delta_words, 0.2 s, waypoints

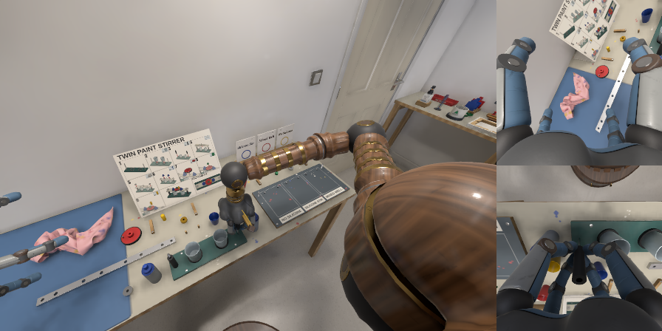R -42 692 394, 0 100 -1, -96 0 28, 12, tips 0 -18 179, 16 7 178, -5 13 177, -14 2 177. L -564 464 224, 15 54 83, 99 -12 -10, 195, tips 0 110 179, 110 0 179, 0 -110 179, -110 0 179. Base. Camera 774, 0 68 73, 100 0 0

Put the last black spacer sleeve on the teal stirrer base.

R right 1 down 1 near 3 tipaway 0 close 1t500499500i501500500m500501500r499500500 L right 0 tipaway 0m500500500 B500500500
